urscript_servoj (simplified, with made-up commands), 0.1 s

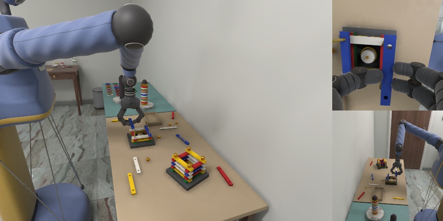R joints 109 41 -121 130 -67 -1 -2, 575 -199 125, 1 0 -100, -100 6 -1, 14, tips 0 -19 158, 15 17 159, -15 17 160. Torso joints 681. Base. Camera 355 -1170 644, 38 84 -40, 92 -39 5
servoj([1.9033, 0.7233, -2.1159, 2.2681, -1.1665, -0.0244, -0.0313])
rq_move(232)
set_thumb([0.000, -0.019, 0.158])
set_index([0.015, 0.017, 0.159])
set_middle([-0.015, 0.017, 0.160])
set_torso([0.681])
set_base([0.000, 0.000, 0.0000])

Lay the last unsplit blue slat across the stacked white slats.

servoj([1.8994, 0.7243, -2.1189, 2.2786, -1.1665, -0.0231, -0.0237])
rq_move(255)
set_thumb([0.000, -0.015, 0.156])
set_index([0.015, 0.014, 0.158])
set_middle([-0.015, 0.014, 0.158])
